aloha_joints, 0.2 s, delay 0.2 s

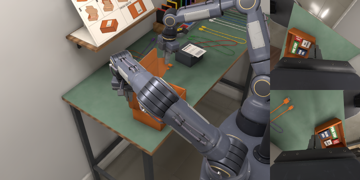R joints 8 32 24 82 -27 70 -46, 528 -173 172, 5 13 -99, -93 37 0, 2. L joints 3 35 26 83 -29 69 -38, 526 124 172, 5 -13 -99, 92 39 0, 2. Torso joints 512. Base. Camera -90 802 1054, 48 -56 -68, -80 -59 -8
[0.058, 0.604, 0.450, 1.441, -0.515, 1.211, -0.661, 0.02, 0.143, 0.560, 0.417, 1.439, -0.473, 1.213, -0.809, 0.02, 0.512, 0.000, 0.000, 0.000]

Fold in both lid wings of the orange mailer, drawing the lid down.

[-0.131, 0.508, 0.300, 1.621, -0.548, 1.061, 0.221, 0.00, -0.060, 0.446, 0.241, 1.642, -0.496, 1.040, 0.060, 0.00, 0.512, 0.000, 0.000, 0.000]
